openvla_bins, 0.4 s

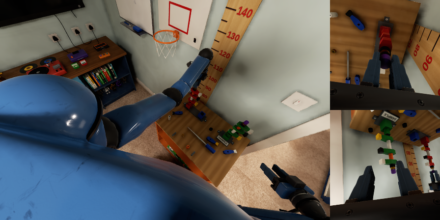R 474 262 502, 8 -31 95, -99 -9 6, 42. L 225 -182 802, 0 53 85, 75 -57 35, 21. Base. Camera 1593, 0 -53 -85

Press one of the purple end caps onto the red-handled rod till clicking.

128 128 128 128 128 128 114 128 132 134 128 128 128 1 128 128 128
